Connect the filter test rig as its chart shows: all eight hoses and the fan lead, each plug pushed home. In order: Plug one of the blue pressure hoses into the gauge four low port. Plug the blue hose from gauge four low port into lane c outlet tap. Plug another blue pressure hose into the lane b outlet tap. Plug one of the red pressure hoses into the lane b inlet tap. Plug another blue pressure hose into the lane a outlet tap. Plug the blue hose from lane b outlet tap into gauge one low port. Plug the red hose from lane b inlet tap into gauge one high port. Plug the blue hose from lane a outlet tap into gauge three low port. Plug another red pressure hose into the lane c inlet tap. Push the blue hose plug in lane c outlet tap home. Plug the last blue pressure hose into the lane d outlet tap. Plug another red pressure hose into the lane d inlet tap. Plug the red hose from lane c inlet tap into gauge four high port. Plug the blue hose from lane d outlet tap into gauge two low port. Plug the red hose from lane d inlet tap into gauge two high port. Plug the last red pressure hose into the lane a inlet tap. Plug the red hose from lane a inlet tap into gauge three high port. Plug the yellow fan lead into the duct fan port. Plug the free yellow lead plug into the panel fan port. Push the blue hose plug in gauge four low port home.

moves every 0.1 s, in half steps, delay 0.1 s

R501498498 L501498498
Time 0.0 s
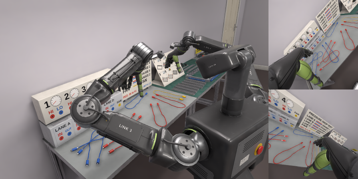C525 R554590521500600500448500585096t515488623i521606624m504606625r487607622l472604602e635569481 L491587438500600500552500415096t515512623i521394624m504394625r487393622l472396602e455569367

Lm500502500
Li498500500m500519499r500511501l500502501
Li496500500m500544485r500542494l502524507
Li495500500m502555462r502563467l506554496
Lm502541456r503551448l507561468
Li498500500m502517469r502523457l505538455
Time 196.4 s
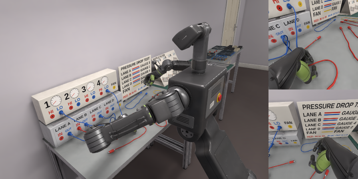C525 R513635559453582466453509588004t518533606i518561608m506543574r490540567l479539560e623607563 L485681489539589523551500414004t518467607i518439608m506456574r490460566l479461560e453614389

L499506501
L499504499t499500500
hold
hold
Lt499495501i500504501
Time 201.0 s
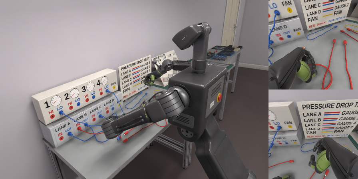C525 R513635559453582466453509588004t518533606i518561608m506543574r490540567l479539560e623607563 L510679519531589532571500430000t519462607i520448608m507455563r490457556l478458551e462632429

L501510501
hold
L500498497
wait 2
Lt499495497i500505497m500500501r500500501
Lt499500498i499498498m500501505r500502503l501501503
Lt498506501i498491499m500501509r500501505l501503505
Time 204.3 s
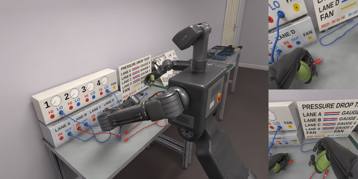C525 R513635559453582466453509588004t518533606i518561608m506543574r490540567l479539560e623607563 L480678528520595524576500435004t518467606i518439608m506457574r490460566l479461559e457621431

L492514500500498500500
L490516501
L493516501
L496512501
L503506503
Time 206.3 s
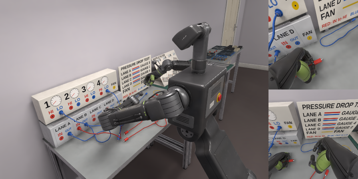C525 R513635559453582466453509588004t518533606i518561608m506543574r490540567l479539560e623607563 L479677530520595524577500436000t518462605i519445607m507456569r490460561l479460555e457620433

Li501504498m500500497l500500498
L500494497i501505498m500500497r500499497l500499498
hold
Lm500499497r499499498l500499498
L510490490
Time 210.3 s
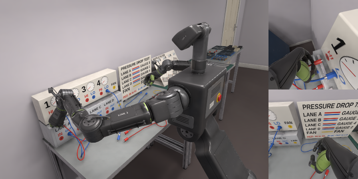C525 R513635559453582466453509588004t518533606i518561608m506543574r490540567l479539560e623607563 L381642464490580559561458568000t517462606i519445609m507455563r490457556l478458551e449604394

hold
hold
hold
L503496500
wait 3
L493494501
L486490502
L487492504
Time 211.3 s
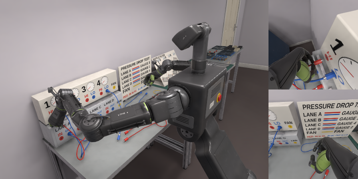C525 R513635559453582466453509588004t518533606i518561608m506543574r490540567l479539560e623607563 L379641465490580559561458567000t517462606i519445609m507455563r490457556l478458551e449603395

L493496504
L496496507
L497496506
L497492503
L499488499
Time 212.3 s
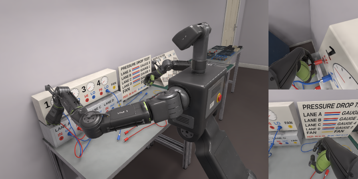C525 R513635559453582466453509588004t518533606i518561608m506543574r490540567l479539560e623607563 L377638465490580559560458568000t518461606i520444609m507455563r490457556l478458551e448602398

Lt501488494i501513492
Lt502488493i502514491
Lt502488493
hold
hold
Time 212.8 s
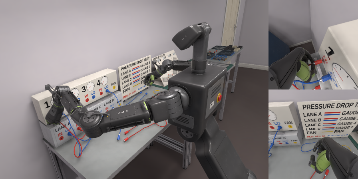C525 R513635559453582466453509588004t518533606i518561608m506543574r490540567l479539560e623607563 L377638465490580559560458568000t517461606i518444609m507455563r490457556l478458551e448602398

L500492508
L498490513
L494488517
L492490518e496490520
L492488521e496488520
L491488522
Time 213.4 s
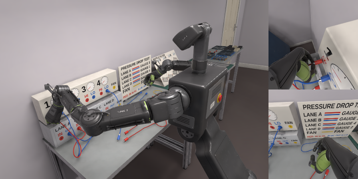C525 R513634558453582466453509588004t518533606i518561608m506543574r490540567l479539560e622607563 L376637466490581558560458568000t517461606i518444609m507455563r490457556l478458551e448601401

L491492519
L489488521
hold
L491488519
L495490513
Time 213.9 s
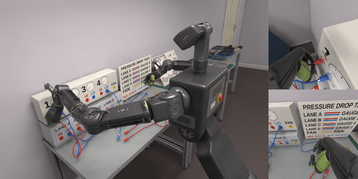C525 R514634558453582466453509588004t518533606i518561608m506543574r490540567l479539560e622607563 L376638467490581558560458569000t517461606i518444609m507455563r490457556l478458551e448601402

L500492506
L504492502
L507494499
L507494499
hold
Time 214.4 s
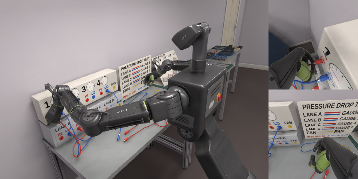C525 R513635559453582466453509588004t518533606i518561608m506543574r490540567l479539560e623607563 L376638467490580559561458568000t517461606i518444609m507455563r490457556l478458551e448601399

hold
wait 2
Lt502490494i503512492m500500501r500500501
Lt501498498i501504496m500501505r500502503l500500502
Lt500506500i499495498m500499507r500501505l501503505
Lt500510502i499492499m500501510r500502505l501503507
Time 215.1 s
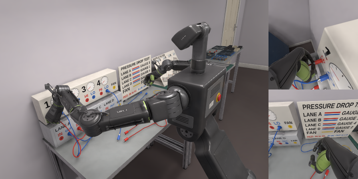C525 R513635559453582466453509588004t518533606i518561608m506543574r490540567l479539560e623607563 L376637467490580559561458567000t518461606i518444608m507456566r490458558l478458552e448601399

Lt499510503i499492500r500501504
Lt499505501r500500502l500500504
Lt500501499i500499500r500500502l500500502
Lr500500502
R499498484501496499500 L509490489500502500500r500500502
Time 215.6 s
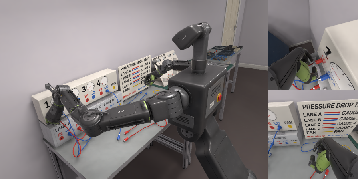C525 R513635559453582466453509588004t518533606i518561608m506543574r490540567l479539560e623607563 L377637466490580559561458567009t517471607i518435608m507457574r490459564l478461559e448601399

R497500462503490497500 L522474474499506501500r500500502
R494504432504484496500 L534462457497520503500
R488508405507476496500 L543458446496538504500
R483510390510472493500 L544466445494552505500
R478510389510470493500 L541476453496560507500
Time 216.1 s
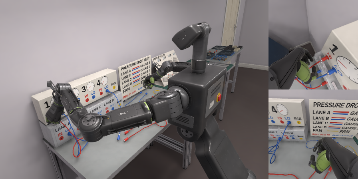C525 R511637542461585464441507580004t518533606i518561608m506543574r490540567l479539560e614611564 L385630457499582558574462555009t518470606i518436608m507457574r490459566l479461560e451599382

R473512394510468493500 L538488462497564508500t500498499i500501499
R468514398512466492500e405520501 L536490469498564510500t501494498i501505498m500500498r500500499l500500498
R464516400513466493500e397516495 L536494469498564510500t500498499i500502499m499500500r500501500l501500500
R460518401514464495500e394516486 L536496472498564510500t500495498i501505498m500500498r500500498l500500498
R455520405516464496500e395516478 L536498474501564510500t500501501i500500501m500500501r500500501l500500501
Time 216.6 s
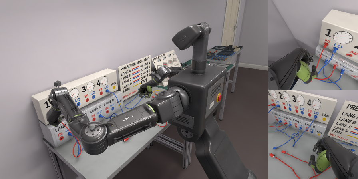C525 R503641514479591464419504559004t518533606i518561608m506543574r490540567l479539560e588616563 L396628447524585548596471504004t518467605i518439606m506457573r490460565l479461559e458597367

R451522409516464496500e393510471 L538498476503566509500t500499500i500503500m500499500r500499500l500499500
R446524413516464496500 L538500476504566510500t499503502i499498502m500499502r500500501l500500501
R444526416517462498500 L539502477505564509500t500501501
R439530420516464499500 L540504479505564509500t500501501m500500501
R435534424514464500500 L542504483505566509500
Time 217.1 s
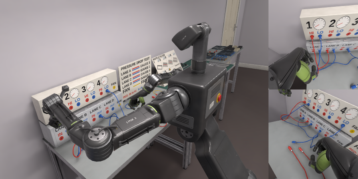C525 R488649490494597475404501527004t518533606i518561608m506543574r490540567l479539560e561619552 L406628440541586530582480447005t518467606i518439608m506456574r490460566l478461559e462596361

R430538431511466500500 L543506485505566506500e497502506
R427546439511468500500 L546508485507566504500e494500508
R432558454508472500500 L546510485507564504500
R442570470504480502500 L547510486508564503500
R457564486503490503500e479518465 L550510486508566503500
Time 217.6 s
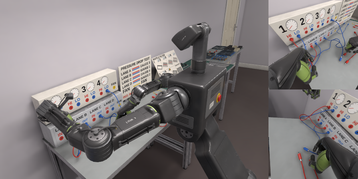C525 R469663473501599484400501498004t518533606i518561608m506543574r490540567l479539560e545621537 L418631435548588508537488408005t518467606i518438608m506456574r490460566l478461559e460597363

R476550498500496503500 L550510486508566503500
R493530504 L551512488508564500500
R501512504 L554512488508564500500
R501502501 L553512489507562499500
L550512489506558500500
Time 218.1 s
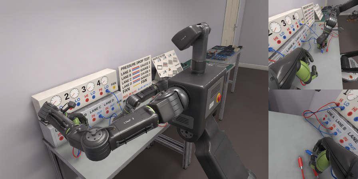C525 R464673473501599485400500494004t518533606i518561608m506543574r490540567l479539560e544624534 L431635431544589486477496403005t518467606i518438608m506456574r490460566l478461559e458600368

R503498500 L541510492506548500500
L530506494504532499500
L520502498501518499500
hold
L504498499500502500500
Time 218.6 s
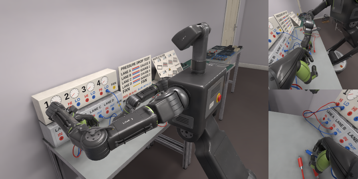C525 R464673473501599485400500495004t518533606i518561608m506543574r490540567l479539560e544624534 L439638429538589476447500415005t518467606i518438608m506456574r490460566l478461559e457602370

hold
hold
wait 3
R503498503
R504498504
hold
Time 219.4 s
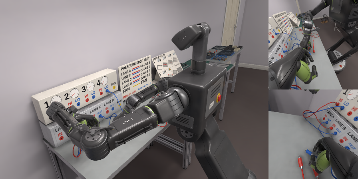C525 R464673473501599485400500495004t518533606i518561608m506543574r490540567l479539560e544624535 L439638428538589476447500415005t518467606i518438608m506456574r490460566l478461559e457602370

hold
hold
R504498499503512500500
R506498500506522500500
R507496499508526500500
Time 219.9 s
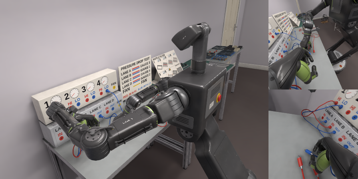C525 R465673473500599486400500503004t518533606i518561608m506543574r490540567l479539560e544625533 L439638428538589476447500415005t518467606i518438608m506456574r490460566l478461559e457602370

R506498500510526499500
R504498499507526499500
R506498500507526499500
R507498499509526497500
R506500500509524497500
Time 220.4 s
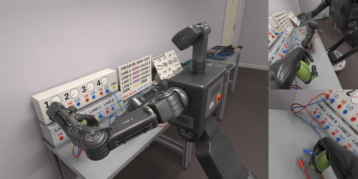C525 R466673474498600494404500528004t518533606i518561608m506543574r490540567l479539560e541626528 L439638428538589476447500415005t518467606i518438608m506456574r490460566l478461559e457602370

R501506504504514499500e489498485
R498514510
R497514511
R498514507
R499510499
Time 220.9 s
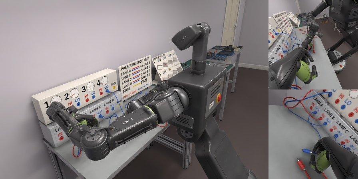C525 R465677475499600496406500533004t518533606i518561608m506543574r490540567l479539560e540627526 L439638428538589476447500415005t518467606i518438608m506456574r490460566l478461559e457602370

R499508490
hold
R502500496
hold
Rt500505500i500495500
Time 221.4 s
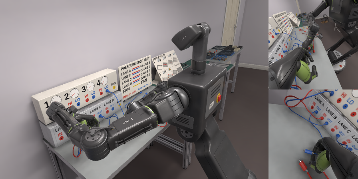C525 R464678474499600496406500533004t518533606i518561608m506543574r490540567l479539560e540628525 L439638428538589476447500415005t518467606i518438608m506456574r490460566l478461559e457602370

hold
Ri501495500
Rt500498500i500499499
Rt500501498i501495497m500500499r500500498l500500499
Rt501503498i501495497m500500497r500500497l501500498
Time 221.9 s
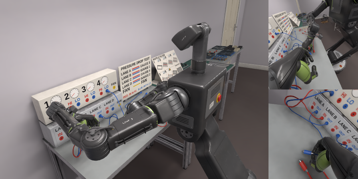C525 R464678474499600496406500533000t518537605i519555607m507543574r490540566l478539559e540628525 L439638428538589476447500415005t518467606i518438608m506456574r490460566l478461559e457602370

R503490500i501495498r500500497l501500497
R503478500t500500501i500500501m500500501r500500501l500500501
R503464500t500505498i500496498m499500500r500501500l500501500
R504456502t501509496i502492496m500500497r500501497l500501498
R501464501t501511494i502490494m500500497r500500497
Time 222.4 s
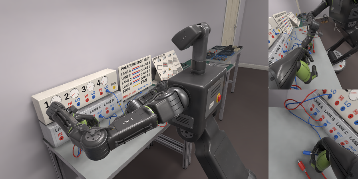C525 R464672474499600496406500533000t518537606i519554607m506543571r490541564l479540558e539625526 L439638428538589476447500415005t518467606i518438608m506456574r490460566l478461559e457602370

R503482500m500500497r500500497
Rt501512494i500489494m500500497r500500497l501501498
Ri500489493m500500497l501501498
Rt501506497i500494497m500500497r500501497l500501498
Rt501506497i501493497m500500497r500501497l500500498
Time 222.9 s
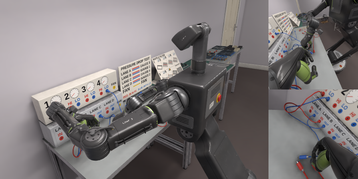C525 R464670474499600496406500533000t517541604i520551606m506543566r490541559l479541554e539625526 L439638428538589476447500415005t518467606i518438608m506456574r490460566l478461559e457602370

Rt501508496i501492496m500500497l500500498
Rt502509496i502491495m500501498r500501498l500501498
Rt502510495i502490494
R503498500501498499500i501490494
R504500496506488497500t502506497i501495496m500500502r500500502l501499501
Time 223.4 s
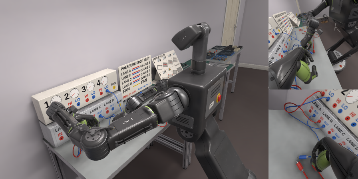C525 R464670474499600497406500533000t517541605i519551607m506544563r490542556l478542551e539624526 L439638428538589476447500415005t518467606i518438608m506456574r490460566l478461559e457602370

R506504492510478499500t501496499i500505499m500500504r500498506l501498505e492484500
R506506489513474499500t501490502i499512501m500501507r500499505l501498507
R507504490513472499500t501489503i499511501m500500505r500499507
R507504490513472499500t500493501i499508501l500499504
R506504492513472499500m500499505r500499503l500500502
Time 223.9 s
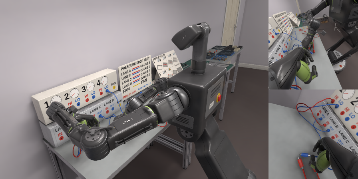C525 R465671472500600508400499510007t518531607i518562608m506544570r490541565l479539559e537621526 L439638428538589476447500415005t518467606i518438608m506456574r490460566l478461559e457602370

R507506490513472499500l500500501e499504496
R506506492511474500500i500499500e503516494
R504510499506484500500e506516497
R503514509t500501501
R502514511
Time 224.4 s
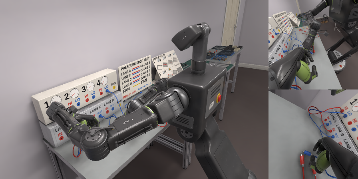C525 R466674472499599516400500491007t517531606i518563608m506543575r490540566l479539560e538623527 L439638428538589476447500415005t518467606i518438608m506456574r490460566l478461559e457602370

R502514511
R501510507
R501506504e506514495
R503502503e504514493
hold
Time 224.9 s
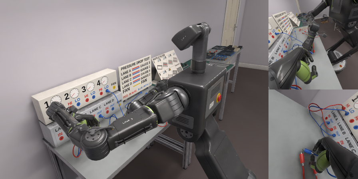C525 R466677473499599516400500492006t518532607i518563608m506543575r490540566l479539560e540626527 L439638428538589476447500415005t518467606i518438608m506456574r490460566l478461559e457602370

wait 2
R503500497
R504502496t500504500i500495500
hold
Ri500495500
Rt500502500i501495500
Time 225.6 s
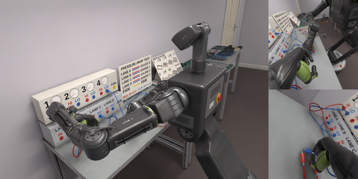C525 R466678473499599516400500492001t518535607i518558608m506543575r490540566l479539560e540627526 L439638428538589476447500415005t518467606i518438608m506456574r490460566l478461559e457602370

Ri501495500
Rt500500499i500499500
Rt500502498i500496498m500500499l500500499
Rt501506496i501493496m500500497r500500497l500500497
R503494500t501509495i502490494
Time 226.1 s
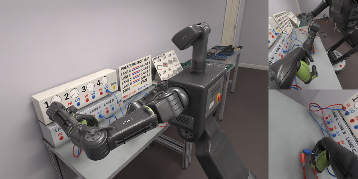C525 R466678473499599516400500492000t517536606i519555608m506543574r490540566l479539559e540627526 L439638428538589476447500415005t518467606i518438608m506456574r490460566l478461559e457602370

R503484500m500500497r500500497l501500497
R503472500t501509496i502491495m500500497r500500497l501501498
R503460500t501509495m500500497l501501498
R501458501t501510495i502491495m500500497r500500497l500500498
R503472500i501490494m500500497r500500497l500500498
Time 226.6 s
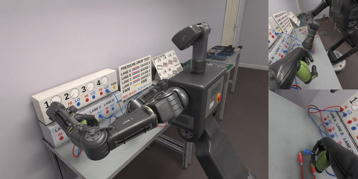C525 R466672473499599516400500492000t518537606i520553608m507544569r491540561l479540555e539624527 L439638428538589476447500415005t518467606i518438608m506456574r490460566l478461559e457602370

R503488500t501511495m500500497l500500498
Rm500500497r500501498l500501498
hold
Rt502512494i503489494m500501498r499501498l500501498
Rm500501498r499501499
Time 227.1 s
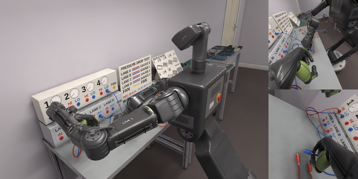C525 R466669473499599516400500492000t517537606i519553608m507544564r490541557l479541551e539623528 L439638428538589476447500415005t518467606i518438608m506456574r490460566l478461559e457602370

R503496500500502500500t502512493i503488493l500501499
R498480504494512500500t502513493i503488492r500502499
R493462510487526498500e489484497
R490444515480542496500e479456501
R485430519476552495500e473432503
R484430523475556493500e473420503
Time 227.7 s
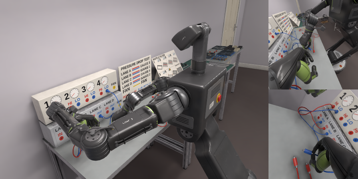C525 R464660475503600504401502516000t517537606i519553608m507545563r490543556l478542551e535615528 L439638428538589476447500415005t518467606i518438608m506456574r490460566l478461559e457602370

R485438528475558491500e477420502
R486446529475560491500e483426499
R488450531472562491500e487436498
R486456532472560491500e492450497
R486462535472560493500e497462500
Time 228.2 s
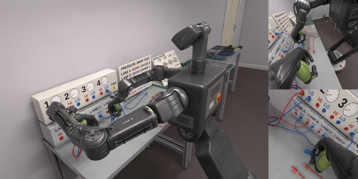C525 R459645482505597476426520564000t517537606i519553608m507545563r490543556l478542551e532596529 L439638428538589476447500415005t518467606i518438608m506456574r490460566l478461559e457602370

R485466533472562496500e497468500
R486472535470562498500e500472503 Le499498501
R486476532472560499500e503484506
R483476535473562503500e503484506
R485488536472562505500e505490509 Le499498501
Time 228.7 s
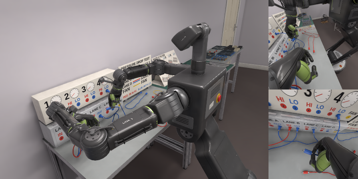C525 R453637490486587452471543586000t517537606i519553608m507545563r490543556l478542551e533590531 L439638428538589476447500415005t518467606i518438608m506456574r490460566l478461559e457601370

R485488536473562506500e507500510
R483492535473562509500e505512509 Le498508504
R480490535474562510500e507508510
R479498536474562513500e507500510
R476498539477560516500e505498509
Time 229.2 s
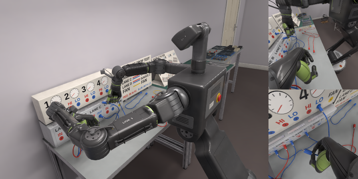C525 R446634499450571451516564575000t517537606i519553608m507545563r490543556l478542551e535590535 L439638428538589476447500415005t518467606i518438608m506456574r490460566l478461559e457601370

R472502543478560518500e504508504
R466508545478558518500
R452514545482550516500e484532477
R443520542487538512500e473546457
R452522531494522505500e471532451
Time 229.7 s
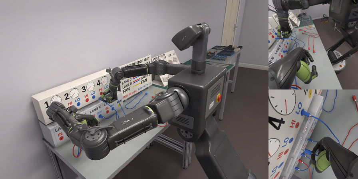C525 R433636512420553473537580546000t517537606i519553608m507545563r490543556l478542551e533597531 L439638428538589476447500415005t518467606i518438608m506456574r490460566l478461559e457601370

R467518520e476502460
R483506508501502501500e484488474
R497498503e493494487
hold
hold
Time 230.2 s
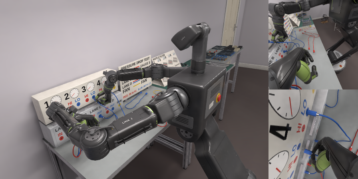C525 R426639516417551478539582543000t517537606i519553608m507545563r490543556l478542551e530596526 L439638428538589476447500415005t518467606i518438608m506456574r490460566l478461559e457601370

hold
hold
R504496504
R505492512
R508492514
R507492513
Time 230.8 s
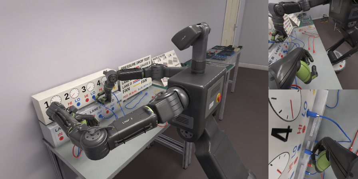C525 R426639518417551478539582543000t517537606i519553608m507545563r490543556l478542551e531596527 L439638428538589476447500415005t518467606i518438608m506456574r490460566l478461559e457602370

R501494510
R498496507
R497498506
R496496507
R501492507
